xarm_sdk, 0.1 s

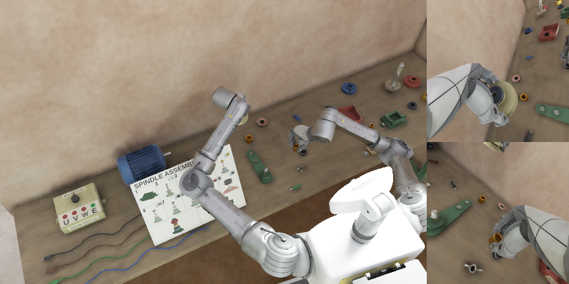R 607 -82 111, -1 2 -100, 98 22 -1, 17, tips 16 34 133, 26 67 135, 6 67 134, -11 46 60. L 760 135 243, 0 0 -100, -77 64 0, 79, tips 11 -3 134, 25 -99 136, 7 -98 135, -11 -94 131. Camera -292 502 1518, 59 -14 -80, -29 -96 -5
right.set_servo_cartesian([607.0, -81.8, 110.9, -179.7, -1.1, 102.6])
right.set_gripper_position(138)
right.move_thumb(15.9, 34.0, 133.3)
right.move_index(26.5, 66.7, 135.3)
right.move_middle(5.9, 67.2, 134.2)
right.move_ring(-11.1, 46.2, 60.1)
left.set_servo_cartesian([760.4, 135.4, 242.6, 179.8, 0.0, -129.9])
left.set_gripper_position(645)
left.move_thumb(10.8, -3.3, 134.0)
left.move_index(24.8, -98.9, 135.6)
left.move_middle(6.6, -97.5, 135.3)
left.move_ring(-10.7, -93.7, 131.5)

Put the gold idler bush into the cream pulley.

right.set_servo_cartesian([593.5, -29.5, 111.1, -180.1, -1.4, 109.7])
right.set_gripper_position(15)
right.move_thumb(16.9, 52.0, 127.3)
right.move_index(24.3, 55.7, 131.2)
right.move_middle(5.8, 58.4, 130.3)
right.move_ring(-11.0, 46.1, 60.4)
left.set_servo_cartesian([760.0, 135.6, 245.3, 179.9, 0.0, -129.9])
left.set_gripper_position(522)
left.move_thumb(8.8, -39.3, 130.0)
left.move_index(22.4, -77.0, 135.1)
left.move_middle(7.4, -87.5, 134.3)
left.move_ring(-9.4, -89.0, 131.3)
